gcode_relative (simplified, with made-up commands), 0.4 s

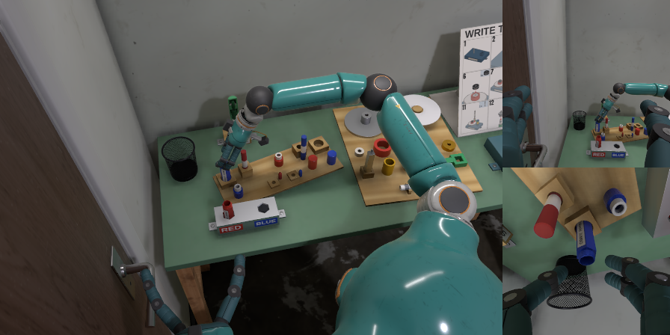R 652 -92 123, 36 32 -88, -59 81 5, 44, tips 0 -31 146, 12 30 147, -12 30 146. L 317 295 428, 77 -63 11, -63 -78 -3, 126, tips 0 75 145, 12 -74 147, -12 -74 147. Base. Camera 11 456 1068, 45 -46 -77, -76 -65 -6

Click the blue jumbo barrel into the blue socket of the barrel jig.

T1 G91 G1 X0.2 Y0.7 Z-32.8 A0.0 B0.0 C0.0 S43.8
